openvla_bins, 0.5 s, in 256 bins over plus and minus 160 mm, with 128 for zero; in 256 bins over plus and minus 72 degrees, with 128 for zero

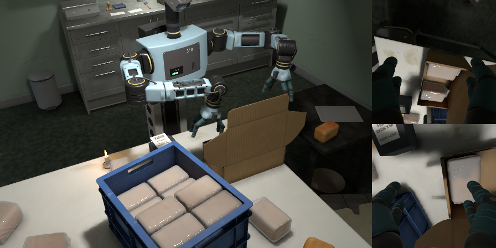R 86 33 1464, -16 82 56, 96 0 27, 104, tips 18 -60 131, 19 60 131, -19 60 131, -19 -60 131. L 415 -133 1580, -3 86 52, 59 43 -68, 112, tips 18 66 131, 19 -66 131, -19 -66 131, -19 66 131. Base. Camera 1064, -6 -82 -57

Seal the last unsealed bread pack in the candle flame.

14 137 121 142 157 130 238 128 128 128 128 128 128 128 128 128 128 128 128 128 128 127 128 128 128 255 128 128 128 128 128 128 128 128 128 128 128 128 128 128 128
